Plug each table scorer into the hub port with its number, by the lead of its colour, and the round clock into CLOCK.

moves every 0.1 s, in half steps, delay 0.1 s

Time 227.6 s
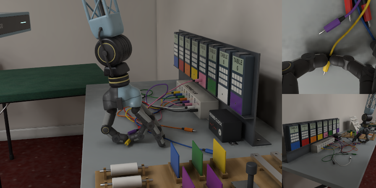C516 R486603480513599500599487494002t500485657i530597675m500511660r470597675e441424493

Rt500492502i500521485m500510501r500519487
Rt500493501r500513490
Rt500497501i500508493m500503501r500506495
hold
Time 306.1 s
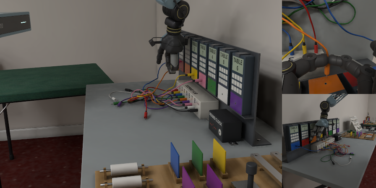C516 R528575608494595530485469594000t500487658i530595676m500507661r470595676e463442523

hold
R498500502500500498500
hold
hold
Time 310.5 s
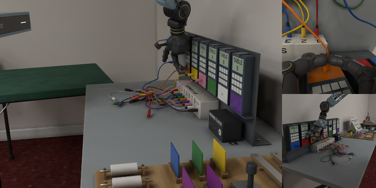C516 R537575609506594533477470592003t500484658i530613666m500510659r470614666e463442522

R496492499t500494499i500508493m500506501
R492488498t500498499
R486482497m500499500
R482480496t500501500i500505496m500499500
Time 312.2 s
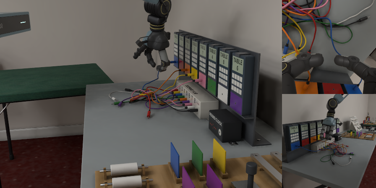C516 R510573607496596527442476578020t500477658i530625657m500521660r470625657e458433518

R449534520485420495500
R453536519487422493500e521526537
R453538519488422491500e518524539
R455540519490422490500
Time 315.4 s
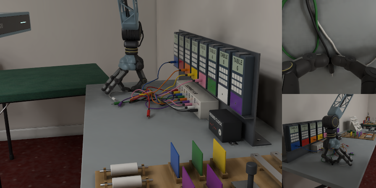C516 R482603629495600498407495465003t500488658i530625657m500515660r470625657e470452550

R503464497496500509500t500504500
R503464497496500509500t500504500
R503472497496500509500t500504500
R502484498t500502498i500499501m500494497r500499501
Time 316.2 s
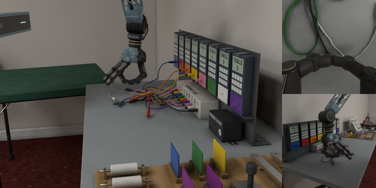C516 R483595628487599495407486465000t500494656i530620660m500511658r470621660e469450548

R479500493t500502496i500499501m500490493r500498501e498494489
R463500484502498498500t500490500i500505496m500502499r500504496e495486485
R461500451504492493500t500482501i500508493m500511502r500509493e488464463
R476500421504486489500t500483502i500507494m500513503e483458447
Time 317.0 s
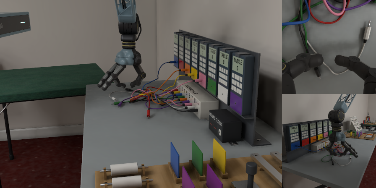C516 R482595615495600498410494457022t500476658i530624657m500522660r470625657e466444537

R530498502
Rt500501501
hold
R500500500
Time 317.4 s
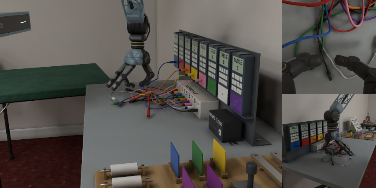C516 R490595615495600498410495456021t500476657i530624657m500521660r470625657e467447536

R499502504t500501500m500499500
R490504516t500501500
R480508535
R469514557498502500500
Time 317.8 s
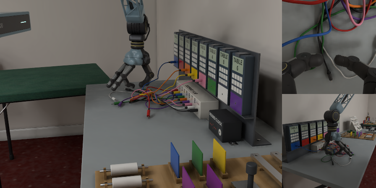C516 R489595616495600498410495456020t500477658i530624657m500520660r470625657e467447537

R463518568e509516561
R470524553
R484528529500502500500
R496528509
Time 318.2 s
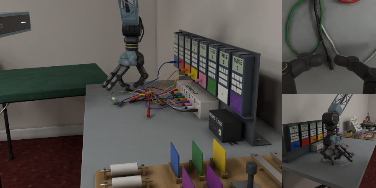C516 R483599628496600497410495457019t500477658i530624657m500520660r470625657e469450548

R500526502
R500516498
R498508498
hold
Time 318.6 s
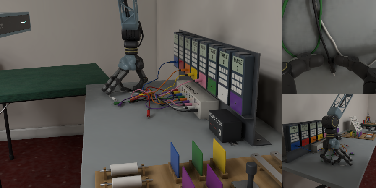C516 R482603630496600498409495458018t500478657i530624657m500520660r470625657e470453551

hold
R498504500t500500501m500498500
Rt500503501m500495500
Rm500495500
Rt500504501m500495500
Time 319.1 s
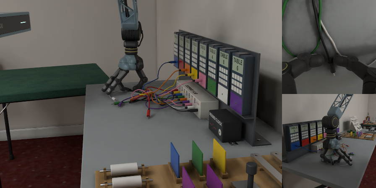C516 R482603630496600498409495458015t500479657i530624657m500518660r470625657e470453551

Rt500503501m500495500
Rt500503501m500495500
Rt500503501m500495500
R498504498t500504501m500495500
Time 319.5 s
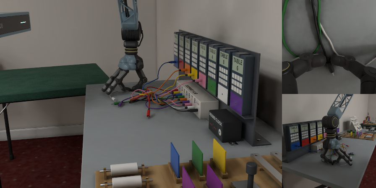C516 R482603630496600498409495458007t500482657i530624657m500513660r470625657e470453551

R498502498m500495500
R498500498t500499500m500499499
R498494500500500502500t500506496i500497503m500488493r500497502
R500486500499500504500t500512493i500493506m500480487r500494505
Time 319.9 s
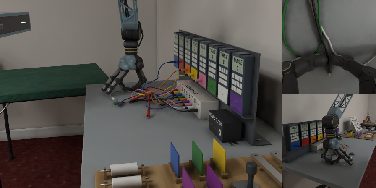C516 R482603630496600497409495458002t500484658i530624657m500510660r470624657e470452551

R502472498496500507500t500510495m500485491r500493506
R503464497496500509500i500493505m500487493r500492506
R503464497496500509500t500509495i500494505m500486491r500492506e499496487
R502472498496500507500t500510495i500493505m500485491r500494505e500500490
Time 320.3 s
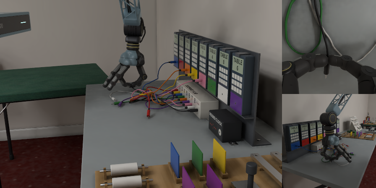C516 R482597629491599496410490458000t500486657i530616664m500507659r470616664e469451549

R500484498497500505500t500510494i500494504m500484490r500493504
Rt500511494i500498501m500483490r500496502
Ri500497501m500482489r500499500
Rt500512493i500496502m500481488r500497501
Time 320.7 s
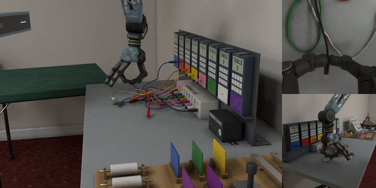C516 R482594629487599494410486459000t500486658i530611668m500507660r470608669e469451548

hold
Rt500513492i500496502m500480486r500496503
hold
Rt500514491i500497502m500478485r500498502
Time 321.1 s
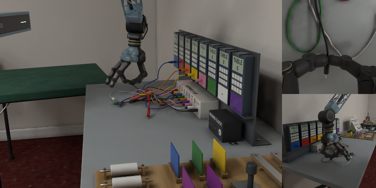C516 R482595629487599494410486459000t500486658i530606670m500507660r470606670e469451548

hold
Rt500515491i500498502m500477484r500497501
hold
Rt500516490i500497501m500476483r500497501
R500490500500504500500t500517489i500497501m500475481
R500470498500510500500
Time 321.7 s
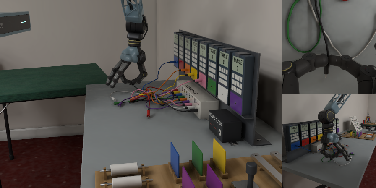C516 R482595629487599494410486459000t500487658i530602673m500507660r470602673e469451548

R504444482500522500500t500517488i500499501m500473480r500498501
R512422455498538500500
R523430423498546502500t500518488i500498501m500472479r500497502e470436428
R529460394498542502500e472460410
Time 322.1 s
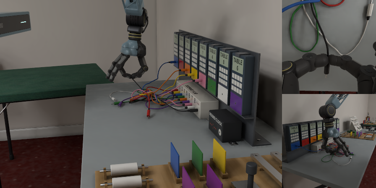C516 R484584625487599495405486473000t500487658i530600674m500507660r470600673e466442543

R534490376500538502500t500519487i500497501m500471478r500497501
R536500371500538502500t500520486m500470476r500497501
R536500371498538502500i500498501
R538500371498536502500e471490416
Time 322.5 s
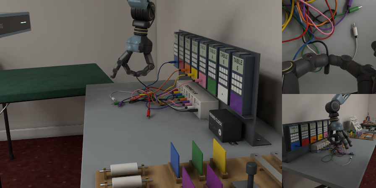C516 R490579601485599499401485502000t500487658i530597675m500507661r470596675e460435524

R537500373498536502500e469496416
R536500371498536502500i500498501r500499501
R536500371498536502500
R535500373498536502500
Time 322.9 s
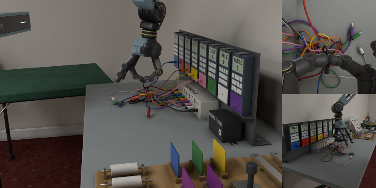C516 R498579575484599501405485528000t500487658i530596676m500507661r470596675e454433507

R536500371498536502500e466504431
R536500371498536502500
R536500371498536500500
R535500373498536500500
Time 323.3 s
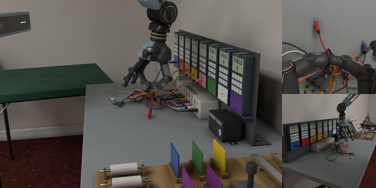C516 R505579548484599505416484552000t500487658i530595676m500507661r470595676e447434493

R535500373498536502500
R536500371498536502500e470522447
R536500371498536500500e472528447
R533498372500536500500e475526454
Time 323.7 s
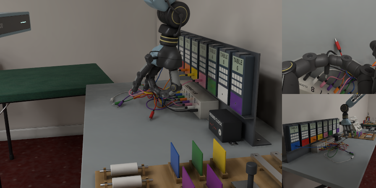C516 R513579522485598508433484573000t500487658i530595676m500507661r470595676e441437482

R536498371500536500500
R537500373498536502500
R538510379498536502500
R543522395498536500500
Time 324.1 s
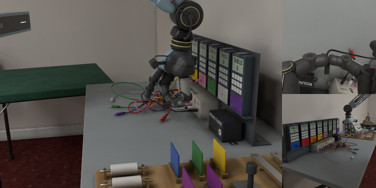C516 R520579495486598512455483588000t500487658i530595676m500507661r470595676e436443473

R549544424500532500500
R553562462500524500500
R547568492498516500500
R538556504498512500500
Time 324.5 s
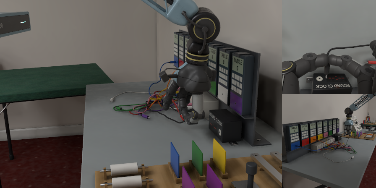C516 R529587478488598516476482595000t500487658i530595676m500507661r470595676e440457472

R523536505
R512516502e504522501
R503504503498500498500e499506496
hold
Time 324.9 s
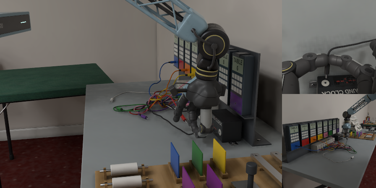C516 R535596479488598516481482597000t500487658i530595676m500507661r470595676e445467475

hold
hold
hold
hold
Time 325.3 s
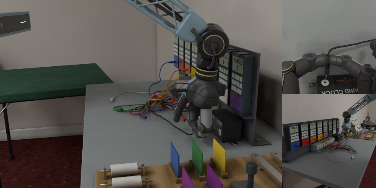C516 R535596479489598515482483597000t500487658i530595676m500507661r470595676e444467475

hold
R508500500
R516502501
R522506505
R522506505
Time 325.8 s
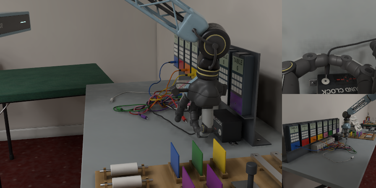C516 R537596479489598515481483597000t500487658i530595676m500507661r470595676e445468476

R516506503
R510506502
R510508502
R510510502
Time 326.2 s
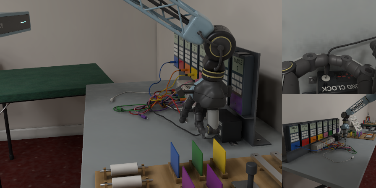C516 R540597479489598515481483597000t500487658i530595676m500507661r470595676e448472478

R508506502
R506502501
R506496501
R508496502
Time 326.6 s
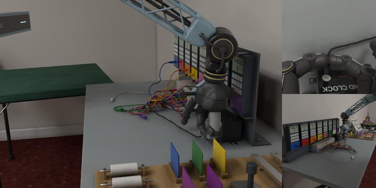C516 R541599480489598515481483597000t500487658i530595676m500507661r470595676e449474479

R510492500
R510492500
hold
hold
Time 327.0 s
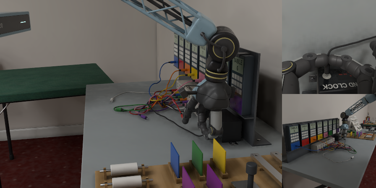C516 R542598480489598515481483597000t500487659i530595676m500507661r470595676e449474480

hold
R512494501
R518492502
R524492503500498498500
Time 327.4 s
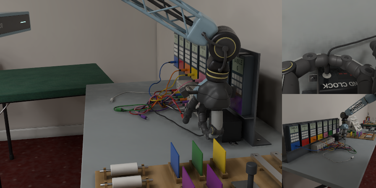C516 R543598480489598515482483597000t500487659i530595676m500507661r470595676e450474480

R528492504500496498500
R525492505
R523490505
Rt500520485m500468474
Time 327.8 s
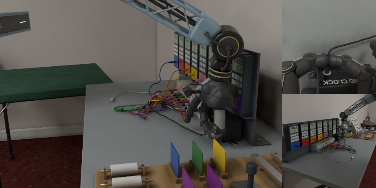C516 R544597480488598515480482596000t500488659i530595676m500508661r470595676e451476482

R522490505499500496500
hold
hold
R513494505
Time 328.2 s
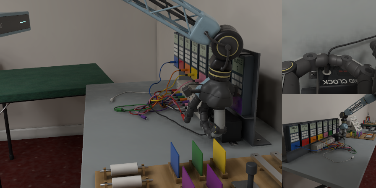C516 R544597480488598515479483596000t500488659i530595676m500508662r470594677e451476482

R503496503
R500498500
R498496500m500468475
Rt500514489i500508496m500477482r500506497
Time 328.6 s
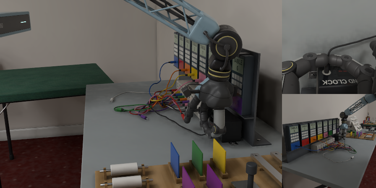C516 R544597480489598515479483596000t500488659i530595676m500507662r470594677e450474481

R502496502502500500500t500502496i500517491m500496493r500513493
R500496500t500492500i500522487m500509498r500525485
R500496498t500491500i500522485m500512499r500518489
R498494498t500491500i500515489m500513500r500516488
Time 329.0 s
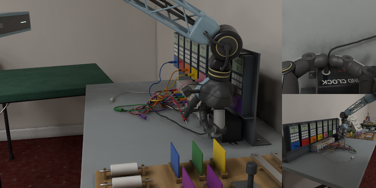C516 R544597480489598516479482596003t500485658i530613666m500511659r470613667e450475481

R498492502t500496499i500508493m500506501r500509492
R492486500
R488480499i500503497m500499500
R482480496m500499500
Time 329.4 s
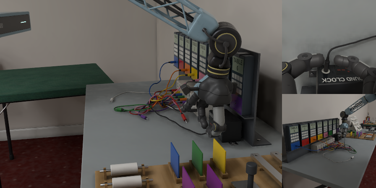C516 R543595480489598515479483596017t500479658i530621660m500520660r470624657e449472480

R482484496i500503497
R488490498i500504496
hold
hold
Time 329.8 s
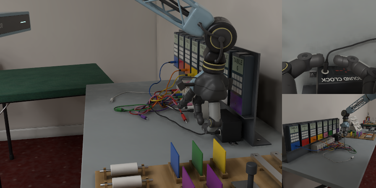C516 R540592479489598516479483596017t500479657i530621660m500519660r470625657e447467478

hold
R483498494t500498500m500502500
R466494487498498500500m500503500
R453486480498490500500t500498500
